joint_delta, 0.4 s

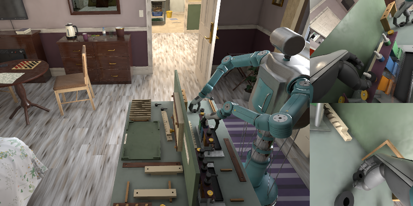R joints 61 52 -100 84 31 -24 58, 493 -297 3, 0 0 -100, 97 26 0, 31, tips 15 23 125, 21 69 126, 4 68 126. L joints 78 49 -93 111 50 -51 45, 482 150 180, 0 -1 -100, -87 49 0, 50, tips 15 -14 124, 21 -79 126, 4 -79 125. Torso joints 420. Base. Camera 819 1215 1050, 1 -84 -54, -100 0 -2

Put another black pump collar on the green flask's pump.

R523519498540519475489483t501512497i500493498m500497498 L500500500501500500500501t500500500i500500500m500500500 B500500500
